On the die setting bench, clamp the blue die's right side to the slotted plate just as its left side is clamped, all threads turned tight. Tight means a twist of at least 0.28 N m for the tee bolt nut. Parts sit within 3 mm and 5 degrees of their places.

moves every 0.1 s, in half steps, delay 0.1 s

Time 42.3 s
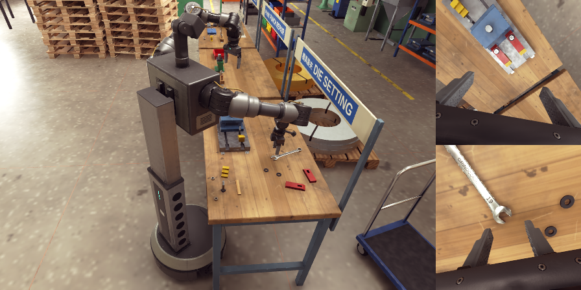C538 R598770580499600500498500400054e601670527 L527679693500600500434500575110e466598683

R611516416500600500500
R611516414500600500500
R611516416498598498503
R603516422498592498500
R591516430500582500500
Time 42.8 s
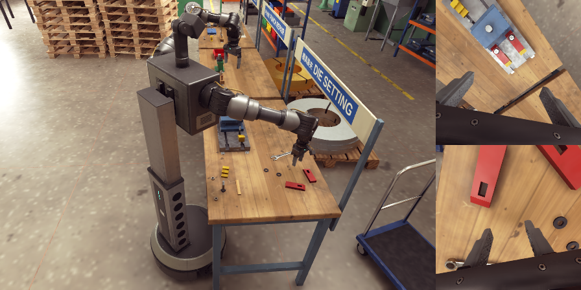C538 R627774558499600500421500439054e601673513 L527679693500600500434500575110e466598683

R567520451500560498500
R540522471500538498500
R518514488500516498500
hold
R500500500
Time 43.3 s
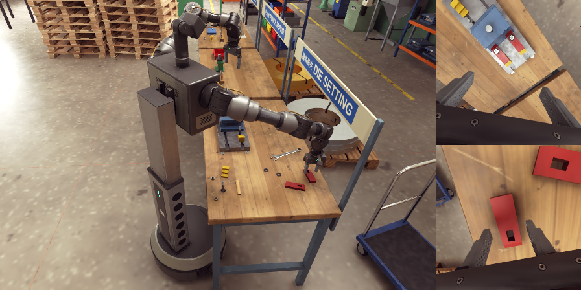C538 R642779546500600500401500483057e599677516 L527679693500600500434500575110e466598683

R500500500500500500500
hold
hold
hold
R498516500500500500496
R498534502500500500494
